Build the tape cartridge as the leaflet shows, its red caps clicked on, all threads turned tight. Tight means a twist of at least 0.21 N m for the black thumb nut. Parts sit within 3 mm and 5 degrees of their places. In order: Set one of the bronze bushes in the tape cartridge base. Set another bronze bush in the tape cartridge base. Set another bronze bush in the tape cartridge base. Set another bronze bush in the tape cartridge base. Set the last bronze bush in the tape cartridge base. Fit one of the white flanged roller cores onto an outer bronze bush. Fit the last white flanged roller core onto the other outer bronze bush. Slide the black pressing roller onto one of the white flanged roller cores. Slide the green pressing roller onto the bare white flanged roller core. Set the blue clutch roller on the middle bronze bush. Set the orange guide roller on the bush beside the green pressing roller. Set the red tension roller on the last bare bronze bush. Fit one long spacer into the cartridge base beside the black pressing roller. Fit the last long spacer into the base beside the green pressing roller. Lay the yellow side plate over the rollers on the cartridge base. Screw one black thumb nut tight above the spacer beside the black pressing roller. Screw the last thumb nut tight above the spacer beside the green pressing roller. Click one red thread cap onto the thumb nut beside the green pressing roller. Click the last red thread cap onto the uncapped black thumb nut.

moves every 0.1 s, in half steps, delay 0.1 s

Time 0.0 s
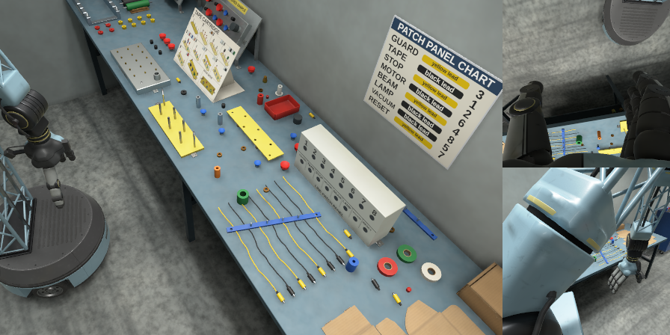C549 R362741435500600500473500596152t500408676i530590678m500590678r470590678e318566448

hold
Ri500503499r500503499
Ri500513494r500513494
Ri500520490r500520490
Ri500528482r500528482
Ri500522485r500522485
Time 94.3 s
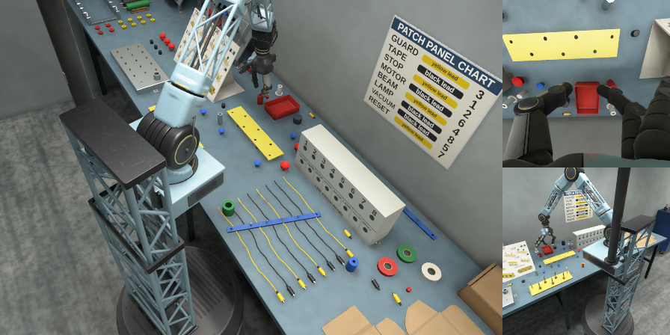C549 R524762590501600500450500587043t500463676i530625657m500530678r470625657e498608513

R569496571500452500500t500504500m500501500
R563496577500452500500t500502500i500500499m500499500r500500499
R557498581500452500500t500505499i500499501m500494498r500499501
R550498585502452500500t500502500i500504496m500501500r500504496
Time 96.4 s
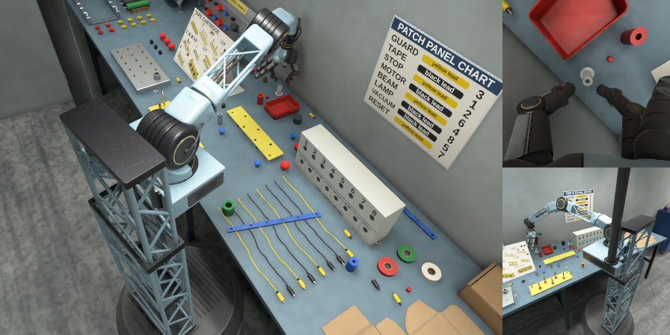C549 R552785639500600500401500514038t500468676i530623659m500529678r470623659e520667539

R496516502
R494534504
R494550504
R498556502t500501500i500502498m500499500r500502498
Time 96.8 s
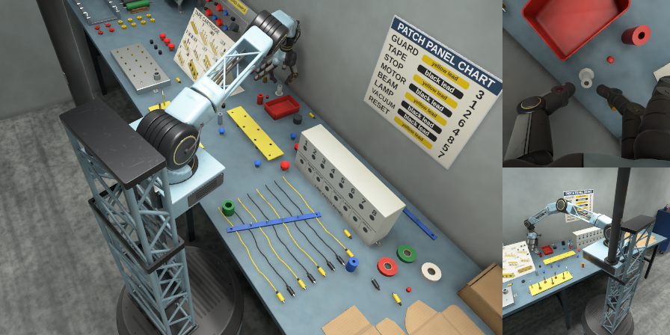C549 R551789640500600500401500514038t500468676i530623659m500529678r470623659e520670540

R500542498t500505500m500496500
R500524498
R498508500m500496500
Rt500505500m500496500
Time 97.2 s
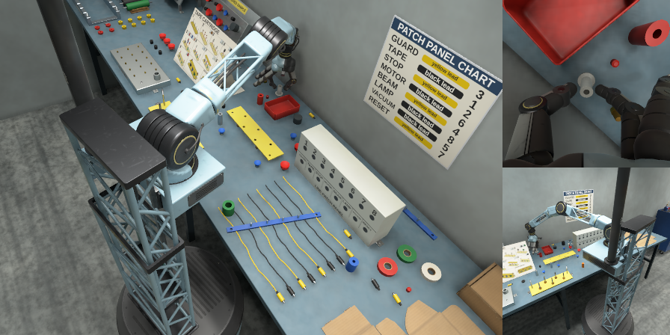C549 R551797640500600500401500514031t500472676i530622659m500526678r470622659e520676541

R500500500m500496500
Rt500504500m500496500
Rt500504500m500496500
R500500500498500500500t500504500m500496500
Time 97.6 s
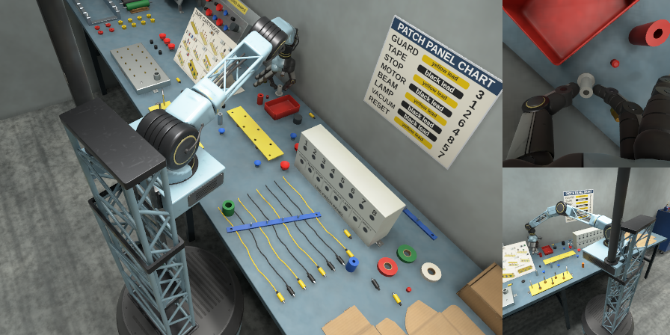C549 R551797640500600500401500514022t500476676i530622659m500522678r470622659e519676542

Rt500504500m500496500
Rt500502499i500502498m500496498r500502498
R500498500t500505498i500499501m500491497r500499501
R500492500t500508496i500494505m500486494r500494505
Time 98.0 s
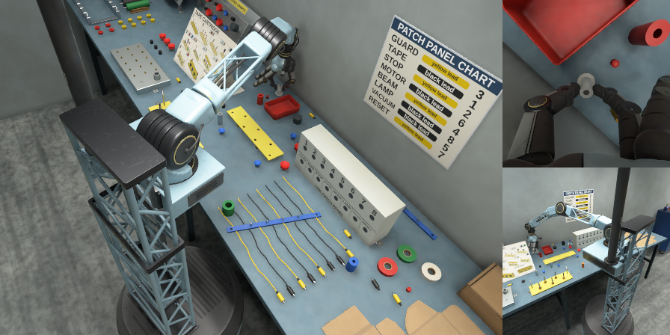C549 R551797640500600500401500514019t500478676i530622659m500521678r470622659e519677542

R500484500i500491507m500487495r500492507
R500470500t500509497i500491507m500486495r500491507
R500458500i500492506r500492506
R500446500i500493505r500495504
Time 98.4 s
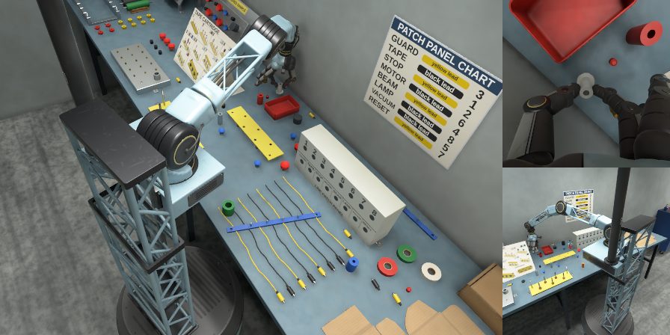C549 R551793640500600500401500514017t500478675i530613667m500519677r470612667e519674541

R498438492r500497502
R499438464500498500500
R497446430
R490462402500498500500r500499501
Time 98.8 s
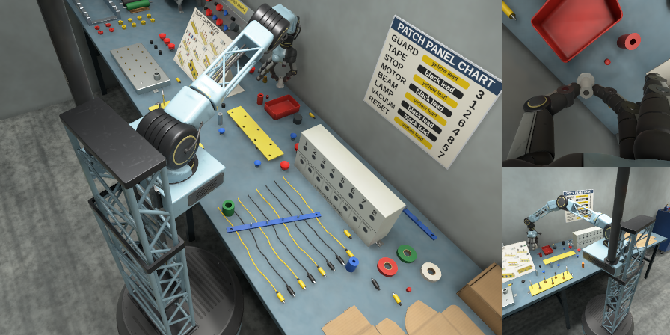C549 R550781636500600500401500513017t500479675i530608670m500519677r470608670e520663538

R476476394500496500500
R458486391
R442486393498496502500
R424488401498496502500
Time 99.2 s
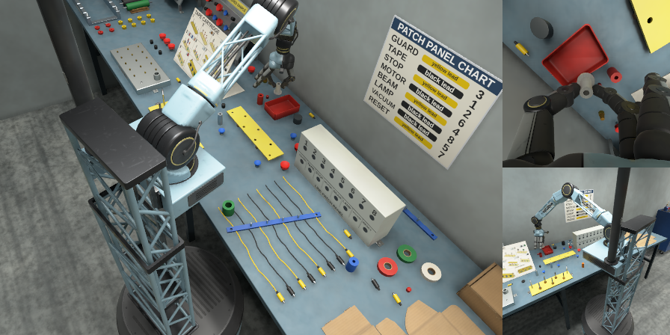C549 R544777614501600501401501511017t500479675i530608671m500519677r470606671e522641525

R412488410498496502500
R399490424498496502500
R393490434
R385490446498496502500
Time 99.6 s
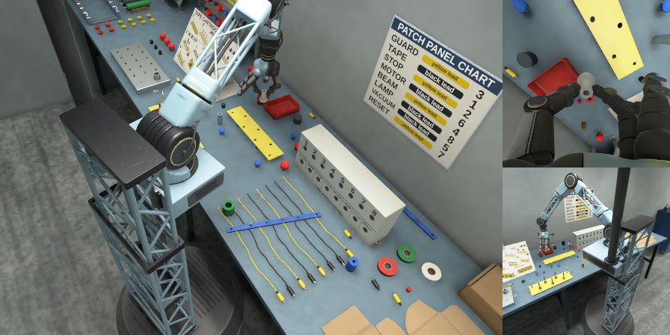C549 R528775598501600501400501509017t500479675i530608671m500519677r470606672e516624517

R381490456
R377492466498496500500
R377494470498496500500
R372494476498496502500
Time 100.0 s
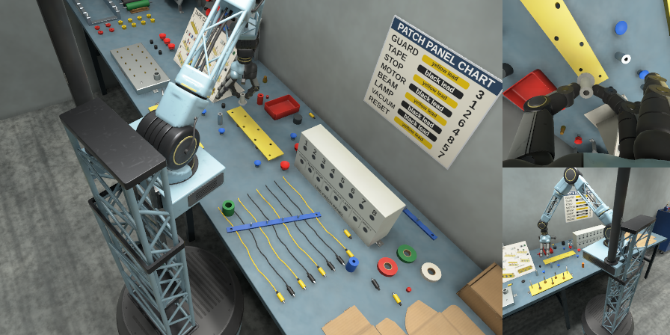C549 R504773588501600500400501507017t500479675i530608671m500519677r470606672e503614516

R372492482500496502500
R372492486500496502500
R372492490500496500500
R374496494498496500500
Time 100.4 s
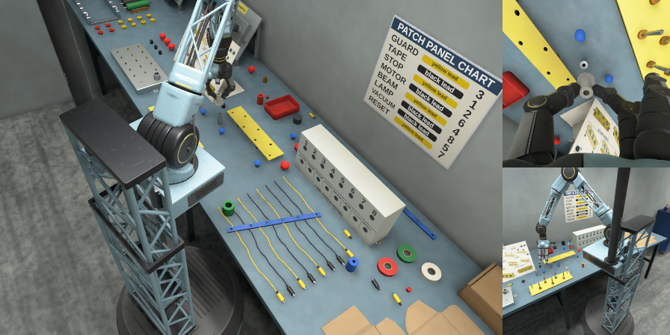C549 R474771584500600500400500504017t500479675i530608671m500519677r470606672e489608519

R374496496498496502500
R372496498500496502500
R372494500500496500500
R372496504500494500500
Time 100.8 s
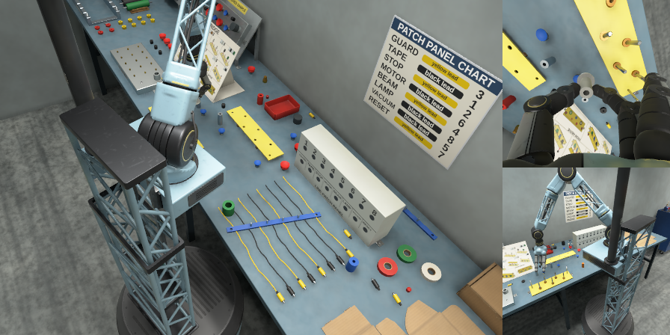C549 R448770584500600500400500501017t500479675i530608671m500519677r470606672e474607523

R374500506
R382506506500496502500
R390512506
R410518506500498502500
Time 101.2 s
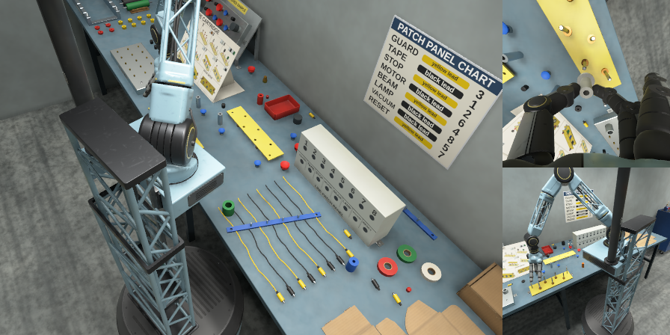C549 R423771586501600500400501498017t500479675i530608671m500519677r470606672e459608527

R434520505500498502500
R464512503
R486504500
hold
